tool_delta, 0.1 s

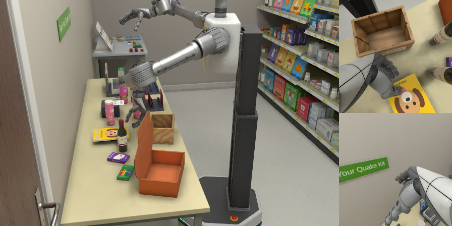R -241 348 2050, -62 64 -44, -72 -25 65, 104, tips 9 -10 133, 25 112 135, 7 113 135, -11 113 131. L -217 823 1724, -62 71 -32, -72 -68 -12, 33, tips 15 -27 134, 25 -76 136, 6 -75 135, -11 -76 131. Base. Camera 907, 0 41 91, 100 1 0

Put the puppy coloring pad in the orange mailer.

R500500500 L495489517502499500501t500500500i500500500m500499500r500499500 B500500500
